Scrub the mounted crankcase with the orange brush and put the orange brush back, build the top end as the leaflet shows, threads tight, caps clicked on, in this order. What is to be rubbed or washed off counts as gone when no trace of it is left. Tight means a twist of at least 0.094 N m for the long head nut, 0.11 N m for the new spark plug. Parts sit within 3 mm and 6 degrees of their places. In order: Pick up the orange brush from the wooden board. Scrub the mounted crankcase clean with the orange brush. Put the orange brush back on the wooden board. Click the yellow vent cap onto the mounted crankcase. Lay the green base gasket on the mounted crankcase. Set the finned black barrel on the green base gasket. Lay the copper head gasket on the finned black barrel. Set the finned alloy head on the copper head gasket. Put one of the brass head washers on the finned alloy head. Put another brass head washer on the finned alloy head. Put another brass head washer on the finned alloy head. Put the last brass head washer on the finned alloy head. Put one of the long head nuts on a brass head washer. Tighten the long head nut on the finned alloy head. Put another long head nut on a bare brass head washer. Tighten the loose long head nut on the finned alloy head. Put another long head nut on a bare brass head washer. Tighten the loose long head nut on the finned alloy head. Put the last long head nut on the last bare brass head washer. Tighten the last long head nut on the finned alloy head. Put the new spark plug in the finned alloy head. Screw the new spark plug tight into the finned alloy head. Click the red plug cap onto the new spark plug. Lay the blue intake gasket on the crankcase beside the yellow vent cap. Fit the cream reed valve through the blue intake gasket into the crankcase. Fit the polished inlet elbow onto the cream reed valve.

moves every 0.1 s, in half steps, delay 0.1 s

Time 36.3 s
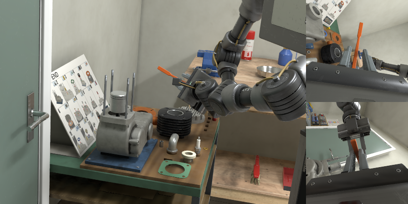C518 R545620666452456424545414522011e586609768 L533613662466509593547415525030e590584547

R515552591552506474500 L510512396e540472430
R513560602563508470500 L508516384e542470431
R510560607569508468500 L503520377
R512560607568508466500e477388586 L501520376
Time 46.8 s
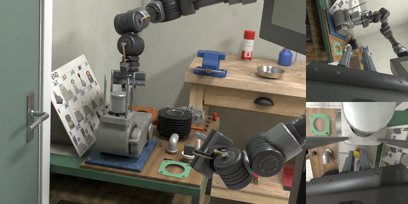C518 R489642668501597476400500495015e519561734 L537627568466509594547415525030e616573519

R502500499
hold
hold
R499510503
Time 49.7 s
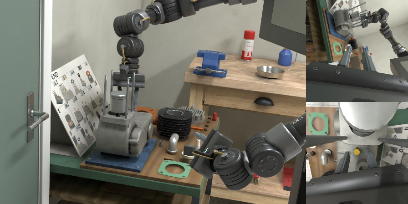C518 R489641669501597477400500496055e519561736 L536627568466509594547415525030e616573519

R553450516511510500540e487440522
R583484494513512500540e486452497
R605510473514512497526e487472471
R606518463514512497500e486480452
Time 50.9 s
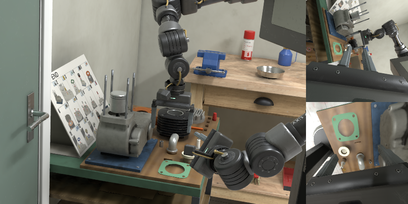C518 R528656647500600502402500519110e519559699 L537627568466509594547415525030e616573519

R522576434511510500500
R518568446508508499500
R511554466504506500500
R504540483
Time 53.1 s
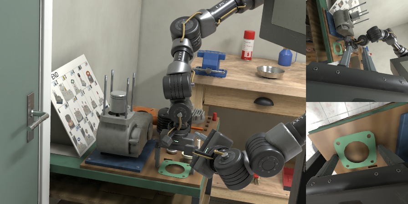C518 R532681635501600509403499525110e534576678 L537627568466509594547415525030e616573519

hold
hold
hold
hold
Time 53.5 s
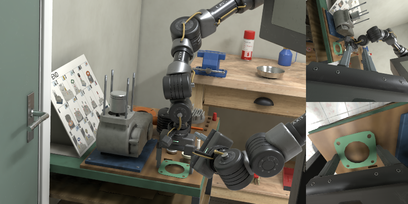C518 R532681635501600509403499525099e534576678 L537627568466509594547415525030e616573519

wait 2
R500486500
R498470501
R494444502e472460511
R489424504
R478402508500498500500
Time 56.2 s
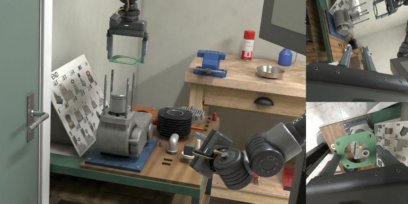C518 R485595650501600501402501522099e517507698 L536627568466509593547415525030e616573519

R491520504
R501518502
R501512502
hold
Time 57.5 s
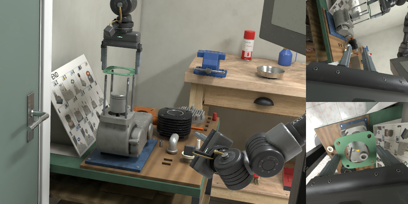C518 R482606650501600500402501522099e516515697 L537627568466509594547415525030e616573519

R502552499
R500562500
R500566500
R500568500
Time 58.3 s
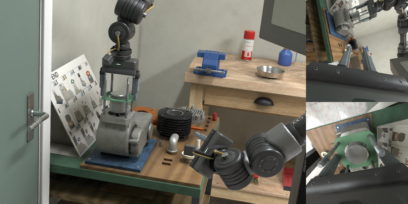C518 R482630650501600500402501522099e516533693 L537627568466509594547415525030e616573519

R500556500
R501540502
R500524500
hold
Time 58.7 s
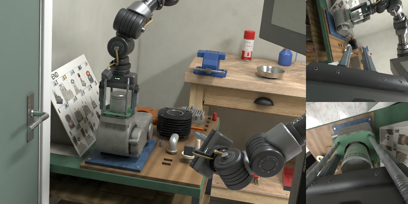C518 R482640650501600500402501522099e516539691 L537627568466509594547415525030e616573519

hold
hold
hold
R500500500499500498510
hold
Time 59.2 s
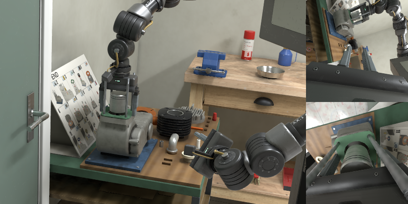C518 R482640650501600500402501522099e516540691 L537627568466509594547415525030e616573519

hold
hold
R501494502
R501484502
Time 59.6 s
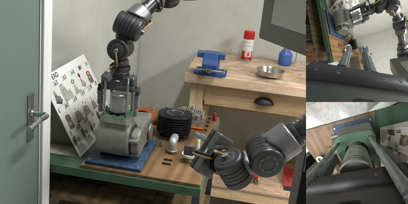C518 R482640650502600500402502522109e516540691 L537627568466509594547415525030e616573519

R500462500
R500436500e495450515
R500416500e493432515
R501406502
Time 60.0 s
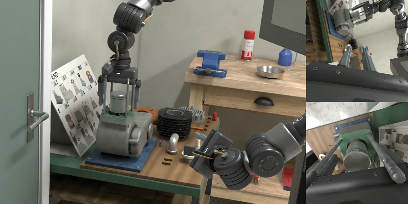C518 R482629650501600500402501522109e515531694 L537627568466509594547415525030e616573519

R501404502
R502402499
R500400500
R500398500
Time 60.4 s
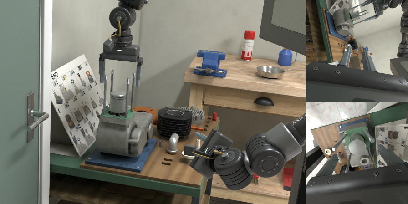C518 R482611650501600500402501522109e515518697 L537627568466509594547415525030e616573519

R507416514500500500460
R524452540500500500460e499452554
R539496569500500500460e491478584
R546524588500500500460
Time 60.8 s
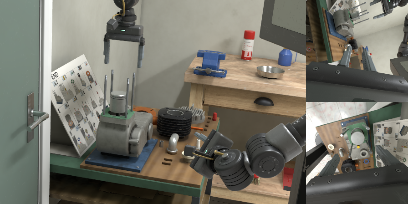C518 R485600657501600500402501522085e515509707 L537627568466509594547415525030e616573519

R551540596500500500460
R555546595500500500460
R559552589499500498460
R562554581499500498471
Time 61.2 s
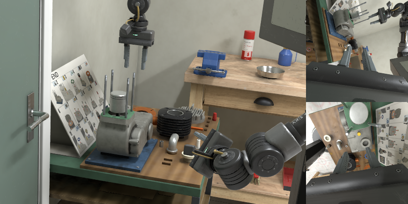C518 R495608675500600500402500522032e514513727 L537627568466509594547415525030e616573519

R567560577e507530574
R569564575
R569566570
R571568570
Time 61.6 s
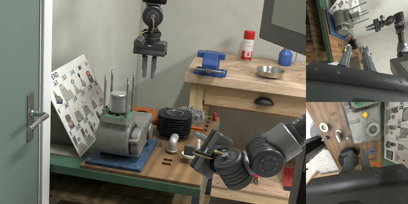C518 R508621689500600500402501522018e515520742 L537627568466509594547415525030e616573519

R572568567500500500500
R573570569
R571566565e523564562
R569566566e526564565
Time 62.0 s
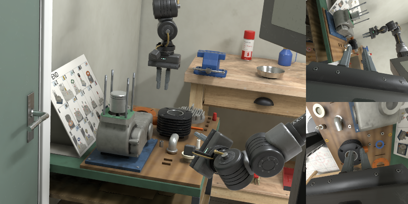C518 R522634702500600500402500522018e519531753 L537627568466509594547415525030e616573519

R566566563
R557562556
R542552538
R523544521e519544523
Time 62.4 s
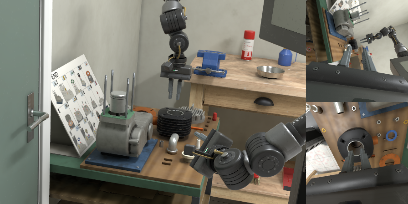C518 R532645712500600500402500522018e522539761 L537627568466509593547415525030e616573519

R509532507e515538516
R503520503
R501512502
hold
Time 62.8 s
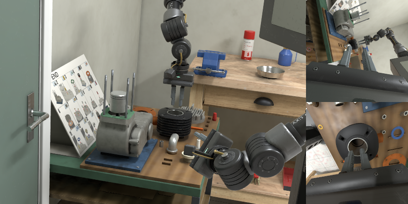C518 R535651714500600500402501522018e525547765 L537627568466509594547415525030e616573519

hold
hold
R499510498501500502500
R497522499
R498540501
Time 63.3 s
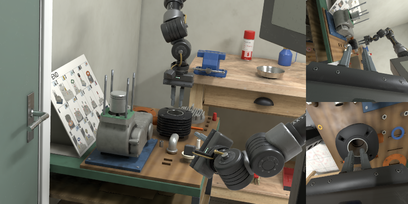C518 R535652714500600500402500522018e525548764 L537627568466509594547415525030e616573519

R498546501
R501542502
R500530500
R500516500
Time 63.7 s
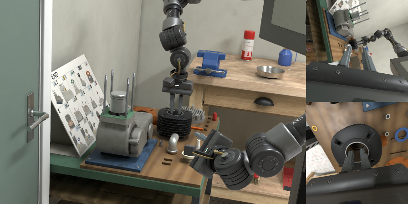C518 R534660714500600500402500522018e526553763 L537627568466509594547415525030e616573519

R499506498500500500540
R500498500500500500540
R500496500500500500540
R500496500500500500528
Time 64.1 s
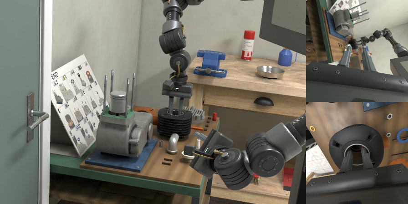C518 R534661714500600500402500522032e526554762 L537627568466509594547415525030e616573519

R500494500
hold
R500492500
hold
R500490500
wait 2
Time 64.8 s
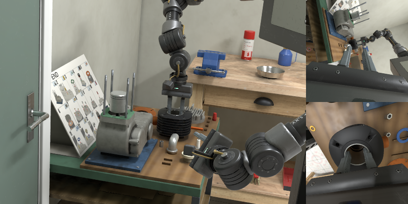C518 R534661714500600500402500522035e526554763 L536627568466509594547415525030e616573519

hold
hold
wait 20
R502476499
R501460497500498500500
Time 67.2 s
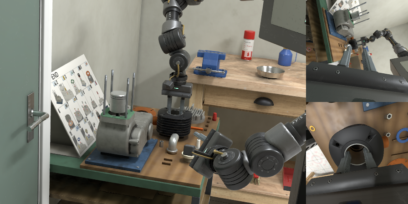C518 R534661714500600500402500522035e526553763 L536627568466509594547415525030e616573519

R495434491501486502500
R490418485501470502500e484442497
R479400472498448501500e482430485
R473394463500432500500e477422479
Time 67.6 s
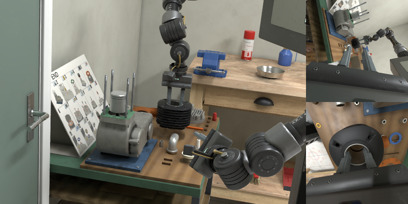C518 R532648712500600500400500504035e524544762 L536627568466509594547415525030e616573519

R466390455498422501500e479420474
R467392457501420502500
R464390456499420503500
R467390457499420503500
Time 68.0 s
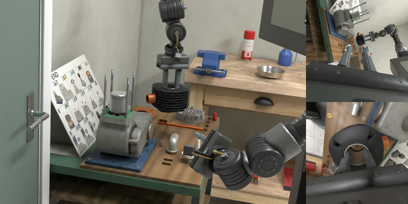C518 R525628704500600500412500453035e520530756 L536628568466509594547415525030e616573519

R467390457498420501500
R467390457501420502500
R466390455499422503500e501414468
R466390455499422503500e506400466
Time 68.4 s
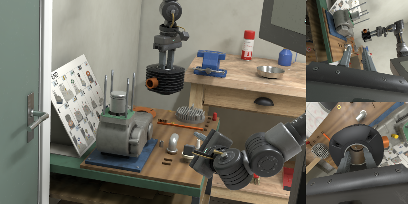C518 R519608696500600500450500414035e519516751 L536627568466509594547415525030e616573519

R467390457498422501500e513400465
R465390458499422503500
R463396452499422503500
R460408449499422503500
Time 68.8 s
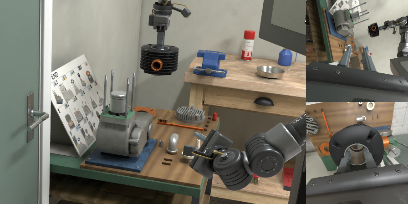C518 R512589687501600500500500400035e521499744 L536627568466509594547415525030e616573519

R455424442499420503500
R448440436499420503500e503456435
R443458427499422503500e500466419
R438472421498422501500e499476406
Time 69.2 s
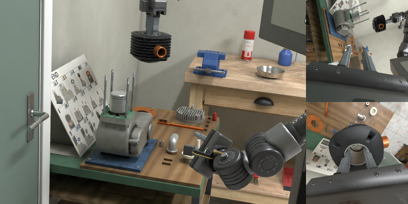C518 R502579675501600500552500415034e521492731 L536627568466509594547415525030e616573519

R434486416498422501500
R432494415499422503500
R435498418499426503500
R440500426501434502500
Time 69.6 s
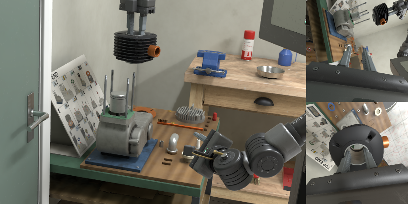C518 R489579659501600500588499452034e521492710 L536628568466509593547415525030e616573519

R455504442501450502500
R471508462499466503500
R487510482499482503500
R497512499
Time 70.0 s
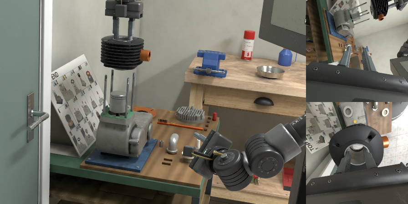C518 R482581650501600500597499477034e522494698 L536628568466509594547415525030e616573519

R504508505
R504502505
hold
R504490499500500500500
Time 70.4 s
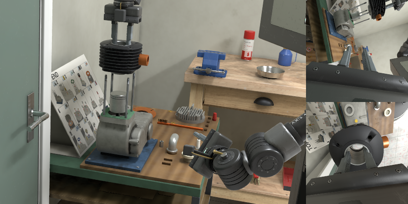C518 R481585650500600500598500478035e521497697 L536627568466509594547415525030e616573519

hold
hold
R505490502
hold
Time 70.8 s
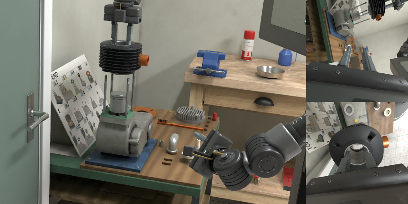C518 R481585650501600500598499478035e521497697 L536628568466509594547415525030e616573519

hold
hold
hold
hold
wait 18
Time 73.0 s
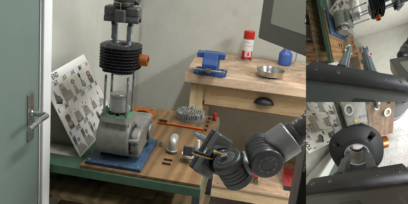C518 R481585650501600500598499478035e521497697 L536628568466509594547415525030e616573519

hold
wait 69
R505496502498498501500
R506506504496498501500
R508512505
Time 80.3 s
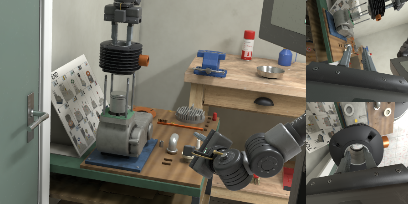C518 R481586650500600499598499479035e520498698 L536628568466509594547415525030e616573519

R506510504
R504504500
R502498499
R504496500501500502500
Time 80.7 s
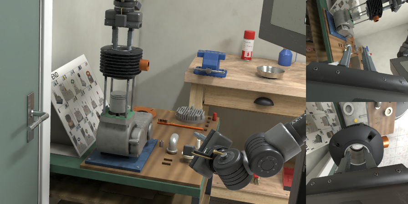C518 R482590651500600498598499479035e519500699 L536628568466509594547415525030e616573519

hold
hold
hold
hold
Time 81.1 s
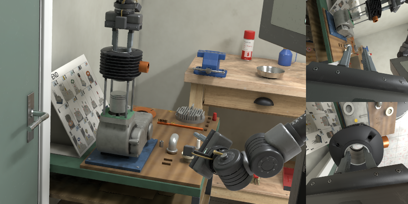C518 R482590651499600498598500479035e519500699 L536628568466509594547415525030e616573519

hold
hold
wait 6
R503496501
R504506500
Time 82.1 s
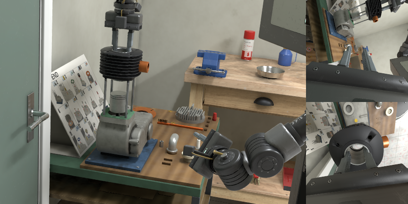C518 R482590651499600498598500479035e519500699 L536628568466509594547415525030e616573519

R504526500
R504542500
R503554501
R503556501
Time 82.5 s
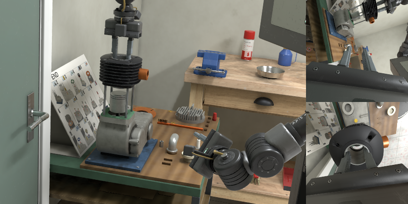C518 R482600651499600498598500479035e517506699 L536628568466509594547415525030e616573519

R503556501
R504556500e489550500
R504556500e489558500
R504554500
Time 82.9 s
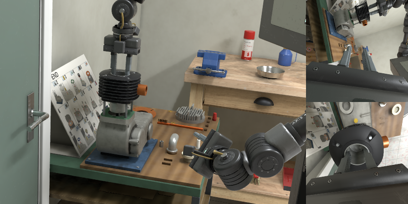C518 R482613651499600498598500479035e515516698 L536628568466509594547415525030e616573519

R504546500
R504532500
R504516500
R504504500
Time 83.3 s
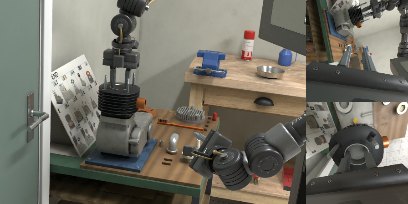C518 R482622651500600498598500479035e515523697 L536628568466509594547415525030e616573519

hold
hold
hold
hold
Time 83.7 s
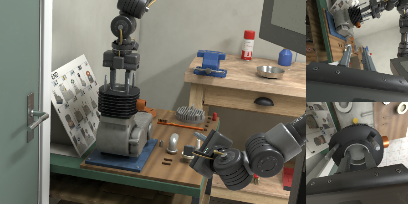C518 R482622651500600498598500479035e515524697 L536628568466509594547415525030e616573519

hold
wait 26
R503494501500500500490
R503494501500500500490
R503494501500500500490
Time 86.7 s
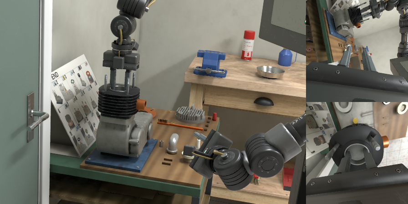C518 R482621651499600498598500479025e515523697 L537627568466509594547415525030e616573519

R503500501500500500493
hold
hold
R501500502
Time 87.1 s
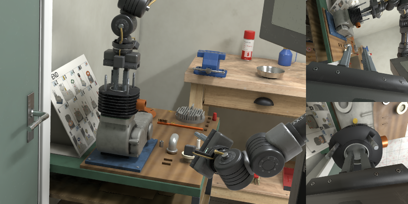C518 R482621651499600498598500479018e515523697 L537627568466509594547415525030e616573519

R503488501
R503472501
R500446500
R500424500
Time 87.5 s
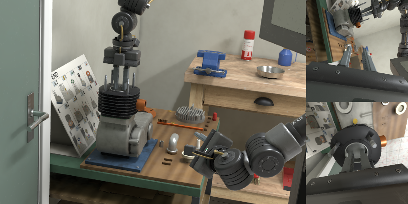C518 R482617651499600498598500479018e515520698 L537627568466509594547415525030e616573519

R500406500500506500500
R500404504500516500532
R503428526501536502500
R505464554501552502500
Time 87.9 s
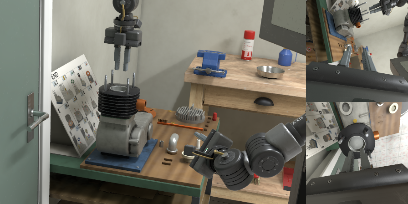C518 R482601651499600498596501472018e516511700 L537627568466509594547415525030e616573519

R506508585503562501500
R505536605503566501500
R509550614503566503500
R510552614501566504500
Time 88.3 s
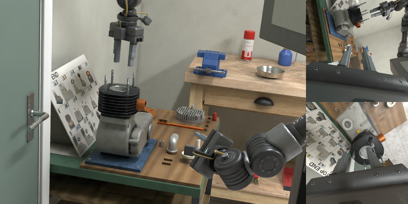C518 R483604670496600501573503432050e514512720 L537627568466509594547415525030e616573519

R512550611501564504500e502530597
R511550609501564502500e507532593
R511550609501564502500e511532588
R511554609501566504500
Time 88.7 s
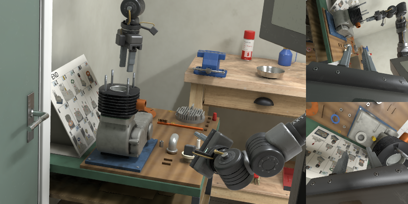C518 R485614692495600503537505407050e515519738 L537627568466509594547415525030e616573519

R509558610503566503500
R510560607503564503500
R511564603501564502500
R510568601501566504500
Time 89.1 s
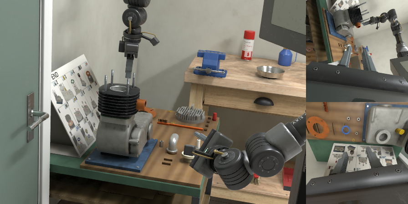C518 R487624710495600506500506400050e517525749 L537627568466509594547415525030e616573519

R509572599501566504500
R509574597501564504500
R510576595501564504500e525542544
R509576593501564504500
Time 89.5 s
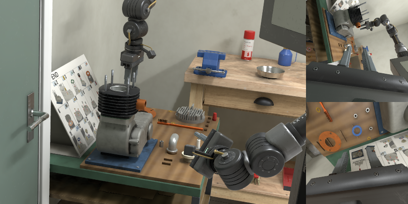C518 R489640731497600509452506412050e523536763 L537627568466509594547415525030e616573519

R510576595503566503500
R510576595501566504500
R510576595501564504500
R510574595501562504500
